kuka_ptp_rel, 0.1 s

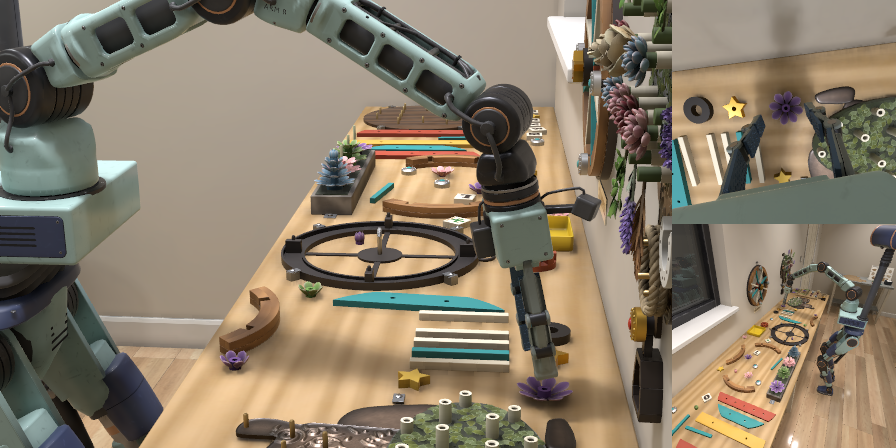R joints 23 61 10 60 -5 49 -24, 698 -188 864, 18 3 -98, 15 -99 -1, 72. Torso joints 372. Base. Camera 645 -1358 1368, -15 95 -29, 99 15 -3

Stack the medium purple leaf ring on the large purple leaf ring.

PTP_REL {A1 -0.03, A2 0.09, A3 -0.01, A4 -0.14, A5 -0.01, A6 0.07, A7 0.02}
